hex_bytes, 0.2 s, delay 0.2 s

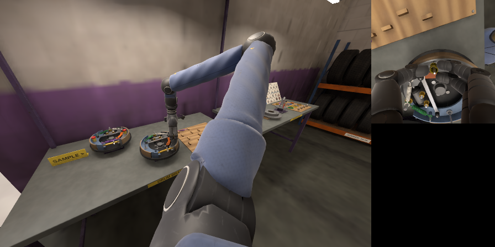R -88 478 729, 0 100 0, 17 0 -98, 14, tips 0 -19 158, 15 17 159, -15 17 160. Base. Head -76 27. Camera 577, 0 46 89, 100 0 0

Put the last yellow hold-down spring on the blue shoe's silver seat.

91773574C7FF8007C7E7D800800800800800800800800800800800800800800
